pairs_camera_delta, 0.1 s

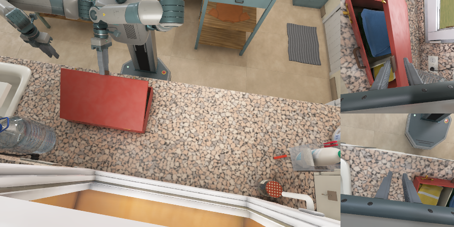R -679 -338 1049, -1 32 95, 99 16 -4, 30. L -346 -223 944, -12 85 52, -11 50 -86, 38. Base. Camera 1987, 1 -32 -95

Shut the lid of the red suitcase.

R: position x=+0 y=+0 z=+0 | L: position x=+3 y=-5 z=+53 grip=+4 | base forward=+0 left=+0 turn_left=+0.0
